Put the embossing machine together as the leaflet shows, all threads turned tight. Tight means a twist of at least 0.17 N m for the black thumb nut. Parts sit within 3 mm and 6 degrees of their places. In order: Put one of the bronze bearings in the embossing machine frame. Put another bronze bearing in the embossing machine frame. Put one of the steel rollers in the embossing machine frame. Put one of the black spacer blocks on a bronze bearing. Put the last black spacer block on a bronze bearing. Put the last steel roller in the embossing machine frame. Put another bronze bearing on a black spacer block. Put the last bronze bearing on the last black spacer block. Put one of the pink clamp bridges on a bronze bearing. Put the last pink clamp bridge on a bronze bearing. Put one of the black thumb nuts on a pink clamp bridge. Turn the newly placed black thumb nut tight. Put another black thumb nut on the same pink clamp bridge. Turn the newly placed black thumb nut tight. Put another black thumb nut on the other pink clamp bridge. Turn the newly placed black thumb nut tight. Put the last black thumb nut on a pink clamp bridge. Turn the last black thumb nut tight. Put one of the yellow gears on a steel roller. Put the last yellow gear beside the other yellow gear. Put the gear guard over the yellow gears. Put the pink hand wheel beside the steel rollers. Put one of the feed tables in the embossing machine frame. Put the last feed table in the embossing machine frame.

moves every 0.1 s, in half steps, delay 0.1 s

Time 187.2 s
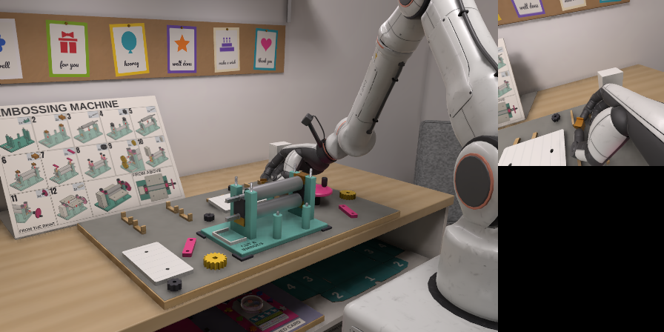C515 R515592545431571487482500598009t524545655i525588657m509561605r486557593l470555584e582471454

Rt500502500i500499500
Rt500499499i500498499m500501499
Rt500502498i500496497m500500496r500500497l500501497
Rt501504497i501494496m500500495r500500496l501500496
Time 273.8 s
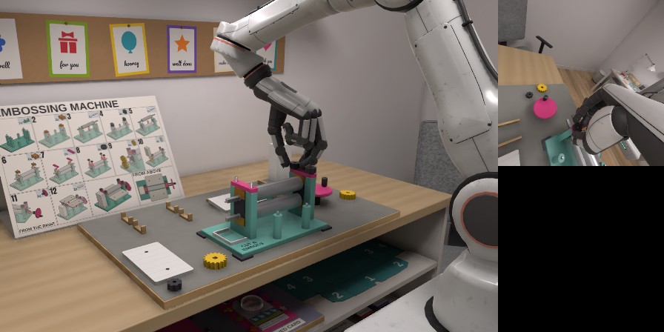C515 R531559500502600500598498482019t521547677i535584679m509588678r486557593l470555584e564470428

R501498499i499501499m500494499
Rt501506498i499494498m500497498
Rt501517495i499489497m500494497r500501497l500501497
Rt502525492i498486496m499491495r500500496l501500496
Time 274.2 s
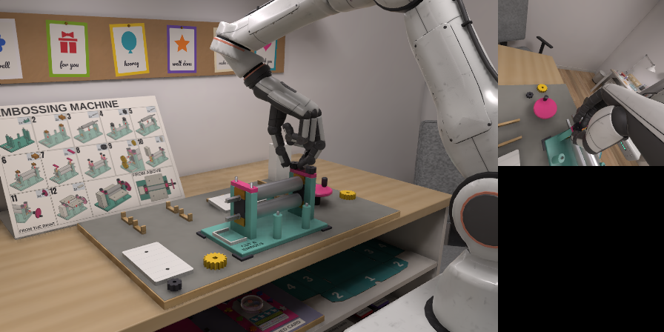C515 R531559500503600499598497483016t521548677i534585678m509585678r486557593l470555584e564470428

Rt501519494i498490497m500492496r500500496l501501496
Rr500500496l501501496
Ri498490497m500492497r500501496l501501496
R501498499500504500500r500501496
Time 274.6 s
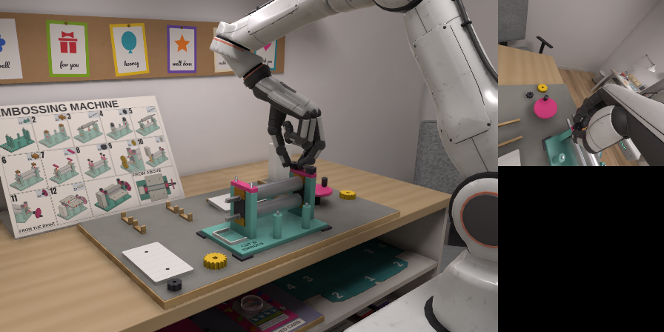C515 R530559500503600499598497483014t521549676i534584678m509585678r486557588l470556579e564470428

R501498499500528500500r500501496l500501497
R503498500500552500500
R503498500500562500500t502519494m499491496r500501496l500501497
R503498500499564501500t505522493i498489496m499489495l500501497
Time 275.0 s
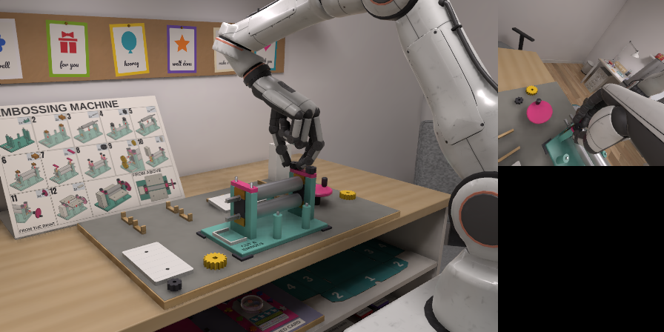C515 R531559501503600499590497457013t518550676i534583678m509586678r486558584l470558575e562473432

R503498497499562501500t507523492m499487494r500501497
R503498497499558501500t509523492i497489496r499502498l500501498
R503498497499536501500t512524492m500487494l500501499
Rt512525492i497489496r499502499
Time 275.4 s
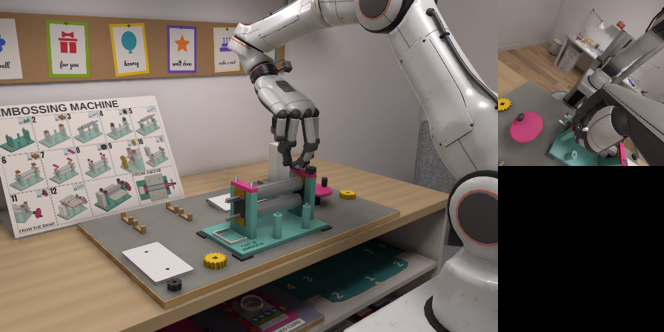C515 R531559501503600498563497423011t515551676i534581678m509585678r486560580l469559572e562477441

R500498497501502501500t513525492
Rm499486494
hold
Rt511519494i497492497m499489495
Rt504506498i499497499m500496498
Rt500499500i500501500m500501500
Rt500499500i500501500m500501500
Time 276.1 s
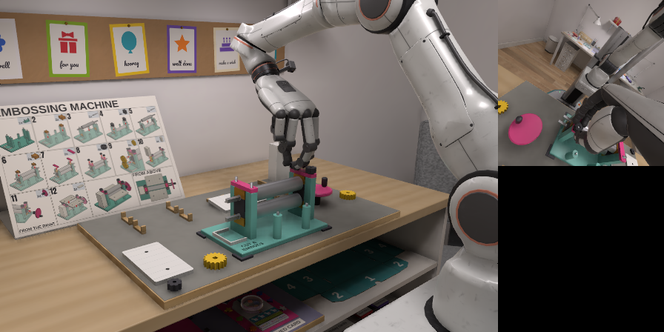C515 R531559501502600498562497421013t515550676i535581678m509586678r485561580l469559572e563478441

Rt501498500i500502500m500502500
Rt501498500i500503500m500502500
Rt501496500i500504500m500504500
Ri500504500m500503500
Rt500498500i500503500m500500499
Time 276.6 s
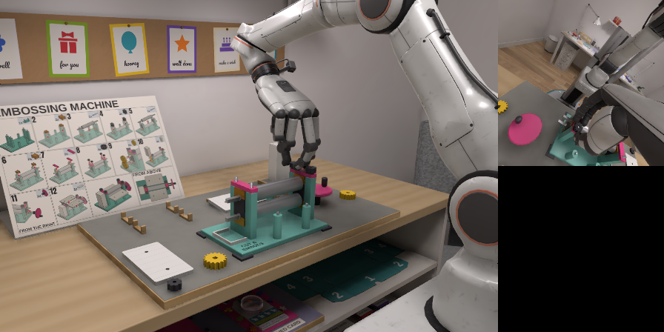C515 R531559501502600498562497421020t515547676i535585678m509590678r485561580l469559572e563478441

Rt501499500m500498500r501499501l500499501
Rt503499500i499501500r501500505l500498505
Rt505499501r501498505l500498504
Ri499501500r500498510l501498508
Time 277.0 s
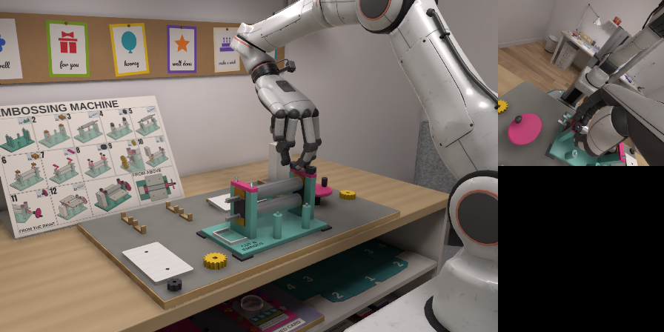C515 R531559501502600498562497421023t516544676i535588678m509589678r486560581l468558574e563477441

Rt503500501l501500505
Rt502500500r499499507l501500504
R503494497t501499500i500502500m500502500l501500502
R503478497500496500500r500499502l500500502
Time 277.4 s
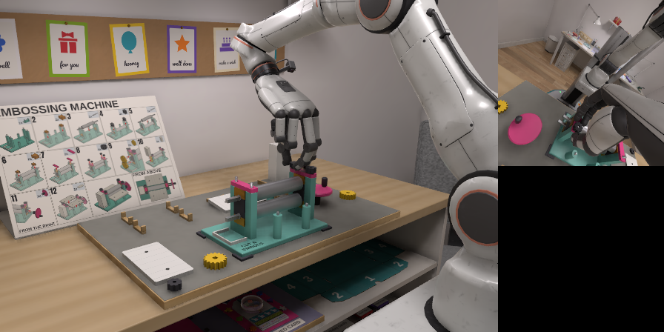C515 R531559501502600498562497421024t520544677i534589678m509589678r486558591l469557581e563477441

R503464500500490500500l500500502
R508468511500472500500t501499500r500500501l500499502
R518480524500454500500
R525490534500444500500l501499501
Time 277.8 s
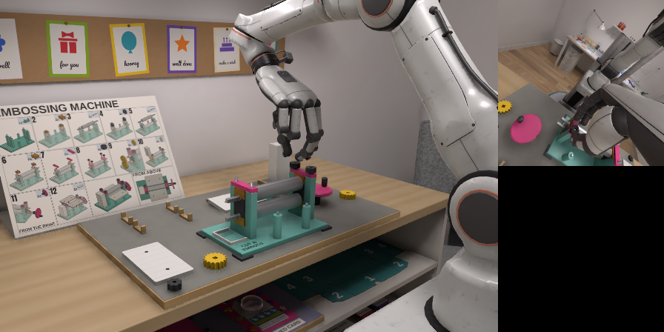C515 R532554502502600498570497428027t521543677i534591678m509591678r486557593l469557583e563476440

R528494537501442499500
R527498540501440499500
R529498542501440499500
R529498542501438499500
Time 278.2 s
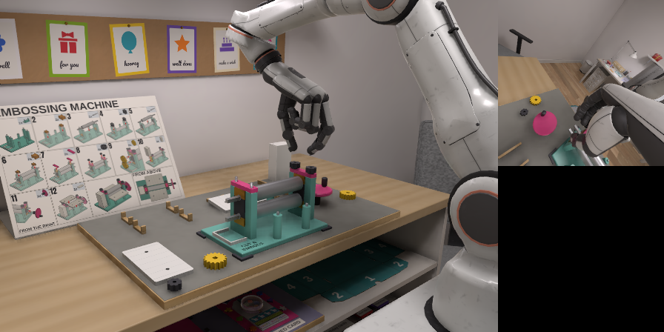C515 R537552510502600498594497465027t521542677i534591678m509591678r486557594l470556584e564474436

R529496542503438500500
R529498542503440500500
R529498542503440500500
R529500542503438500500
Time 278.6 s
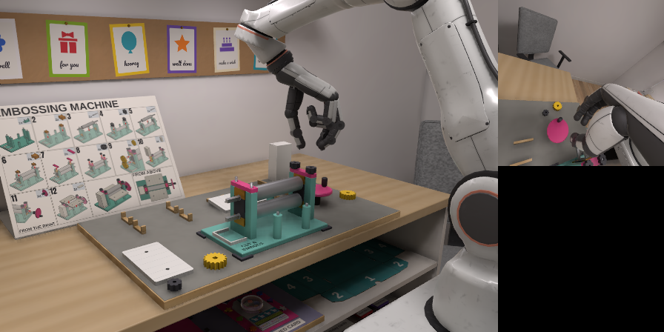C515 R543552520503600499599498511028t521542677i534591678m509591678r486557594l470556584e569469430

R529500539504440502500
R529504539504442502500
R529506539503440500500
R529512539503438500500
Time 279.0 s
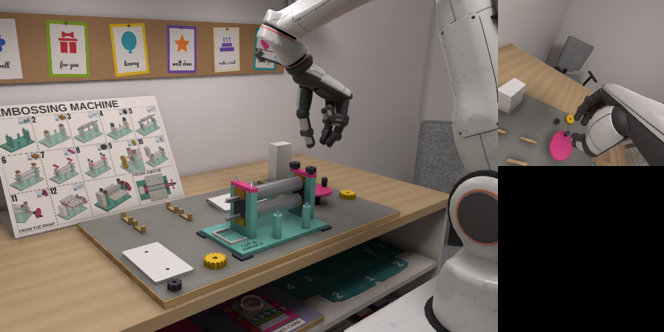C515 R549553529502600500584498554028t521542677i534591678m509591678r486557594l470556584e577464422

R526516536504440502500
R525522534503440503500
R522528529503440503500
R518536522503442503500
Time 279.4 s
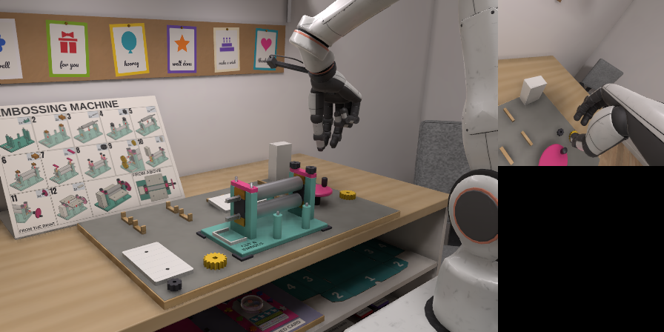C515 R554557538502600500550499586028t521542677i534591678m509591678r486557594l470556584e583462417

R512540513503444503500
R507538507503452503500
R504534502503458503500
R503528500503466503500
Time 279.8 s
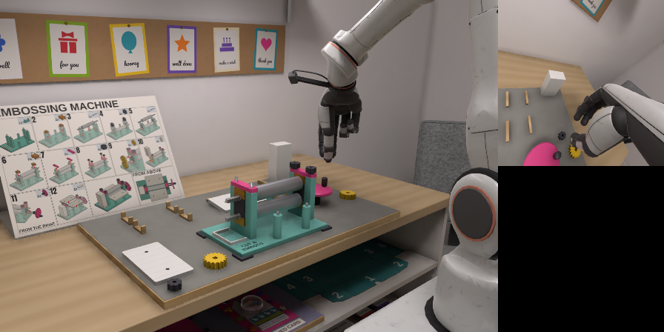C515 R556565541501600500510499599028t521542677i534591678m509591678r486557594l470556584e587461416

R503522500503472503500
R501520499503476503500
R503518497501478501500
R501516499501480501500
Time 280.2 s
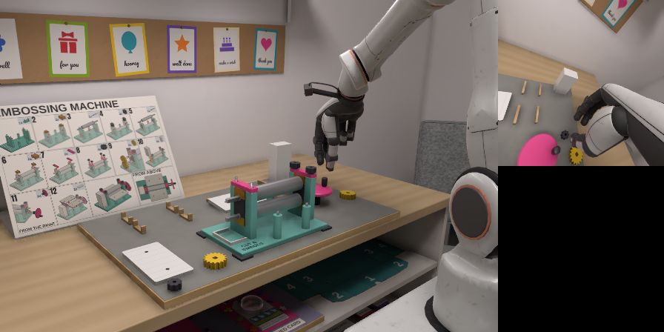C515 R557571542500600502486498599028t521542677i534591678m509591678r486557594l470556584e588461418

R501516499500482503500
R501516499500480503500
R501516499500480500500
R501516499500480500500
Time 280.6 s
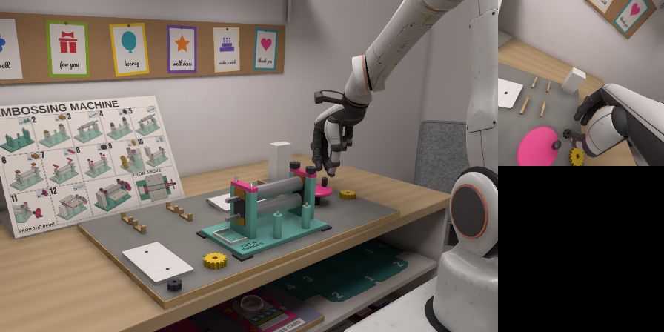C515 R557575542499600502471498596028t521542677i534591678m509591678r486557594l470556584e589462420

R500516497501478501500
R501516499501478501500
R501518499499480501500
R500520500499486501500
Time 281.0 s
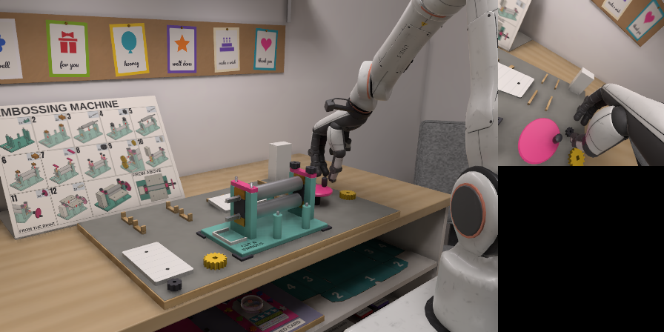C515 R557579541499600502456498590028t521542677i534591678m509591678r486557594l470556584e590463424

R501522499501490501500
R500516497
hold
hold
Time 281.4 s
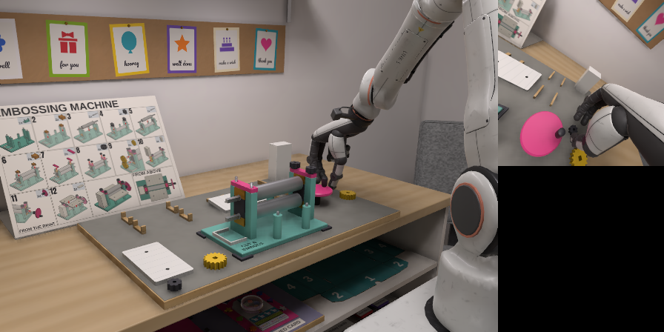C515 R557584541499600502449498586028t521542677i534591678m509591678r486557594l470556584e590464428

hold
R501498499
R501500499
R501510499
R500522497500498500500
R500526497
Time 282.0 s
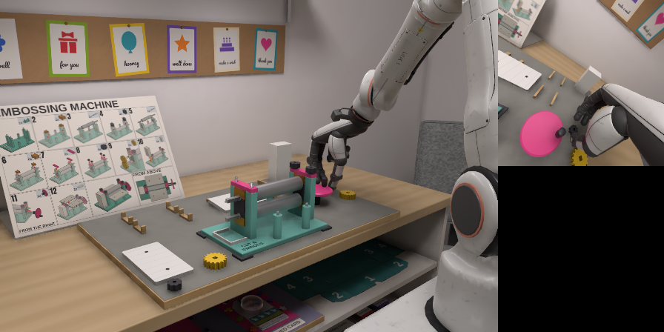C515 R557584542499600502449498586028t521542677i534591678m509591678r486557594l470556584e590465428

R501520499
R501510499
hold
hold
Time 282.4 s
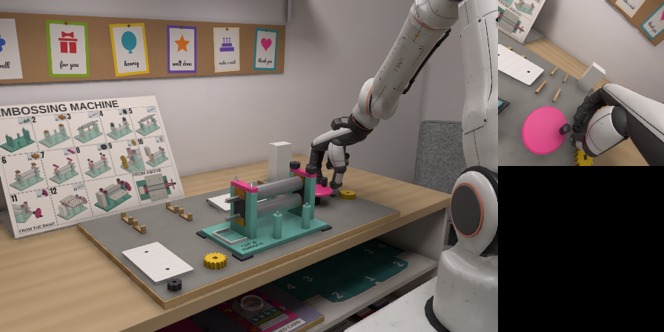C515 R557589541499600502448498585028t522542677i534591678m509591678r486557594l470556584e590466431

Rt500503500i500498500m500497500
Rt500505500i500496500m500494500
Ri500496500
Rt500506500i499496500m500494500
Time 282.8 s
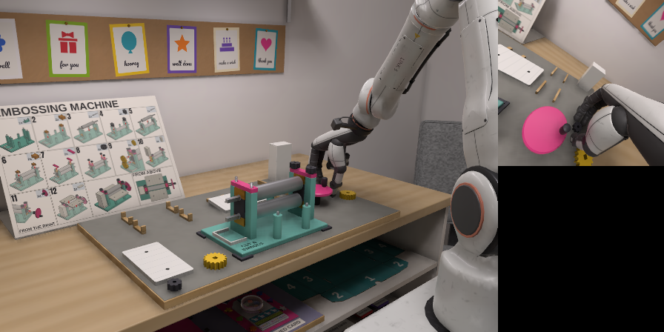C515 R557589541499600502448498585024t521543677i534589678m509588678r486557594l470556584e590466431

Rt500506499i499496500m500494499
Rt500506499i500495500m500494499
Rt500502499i500498500m500499499
Rt500506498m500498499r500500499
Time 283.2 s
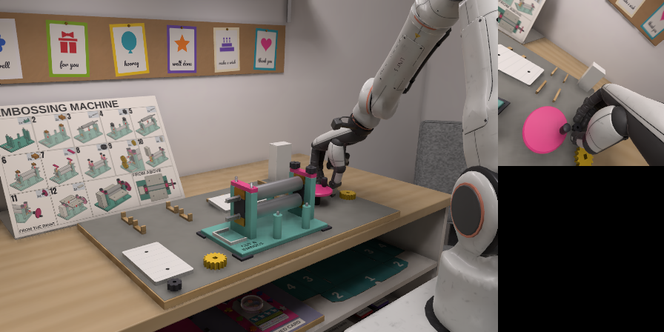C515 R557589541499600502448498585017t521546677i534585678m509582678r486557594l470556584e590466430

Rt501510498i499498499m500497499r500500496l500500497
Rt501513496i499497498m499495498l501500496
Rt501512497i499496498r500500496l501501496
Rm499494498r500500496l501501496
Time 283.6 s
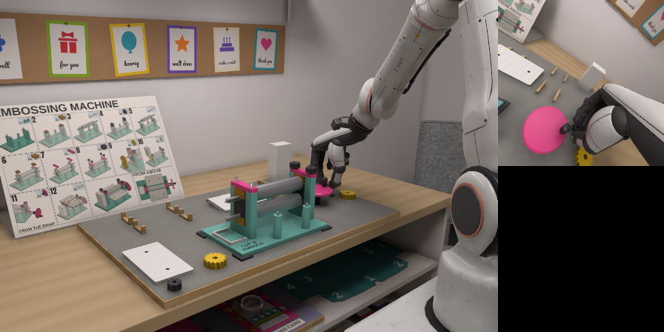C515 R557589541499600502448498585015t522547677i534585678m509582678r486557591l470556582e590466431

Ri499494499r500500496
Rm500495498r500501496l500501497
Rr500501496l500501497
R499496499
